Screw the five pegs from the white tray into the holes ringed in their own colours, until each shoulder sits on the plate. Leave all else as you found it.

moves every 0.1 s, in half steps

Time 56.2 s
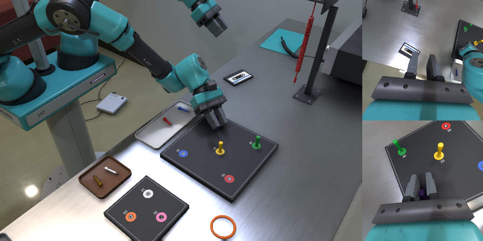C541 R530662429541556429413500450017 L537623503564566460447499415023

R521500474 L500500500
R514500501498500500500
R499500526
R484500539 L500500500
R477500548
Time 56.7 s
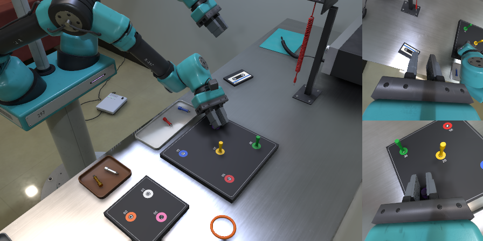C541 R531662431541556428413500450017 L537623503564566460447499415023

R477500546
R480498524
R486498497
R501500474
R516502461
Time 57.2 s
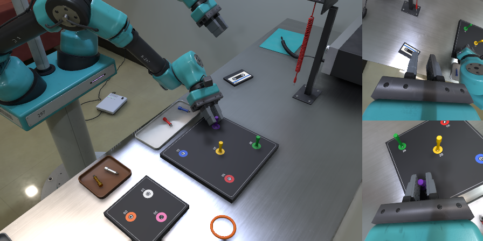C541 R528662433541556428413500450017 L537623503564566460447499415023

R521502454
R522502456 L500500500
R520500476
R514500503
R499500526
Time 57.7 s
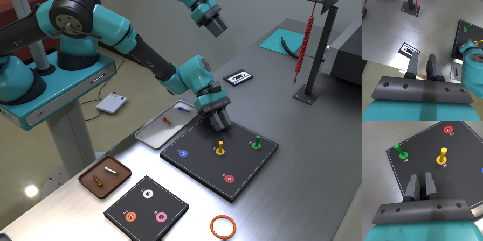C541 R533662427541556428413500451017 L537623503564566460447499415023

R484500537
R479500546 L500500500
R478498544
R482498522
R488498497
